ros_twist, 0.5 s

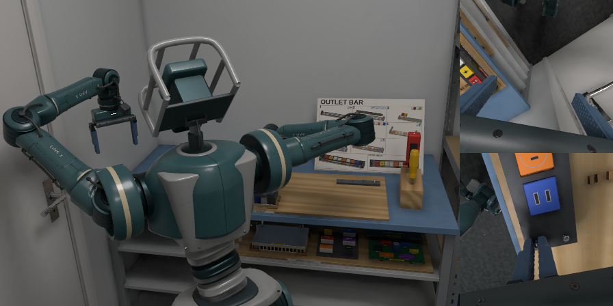R 268 -375 71, 0 0 -100, 73 -69 0, 8. L 404 104 315, 0 0 -100, 0 100 0, 110. Base. Camera -1005 458 836, 82 -44 -38, -49 -87 -6

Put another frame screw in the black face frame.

right_twist: {linear: {x: 0.000, y: 0.000, z: -0.003}, angular: {x: 0.00, y: 0.00, z: 0.00}}
right_gripper: {position: 0.000}
left_twist: {linear: {x: 0.000, y: 0.000, z: 0.000}, angular: {x: 0.00, y: 0.00, z: 0.00}}
left_gripper: {position: 0.110}
cmd_vel: {linear: {x: 0.000, y: 0.000}, angular: {z: 0.000}}
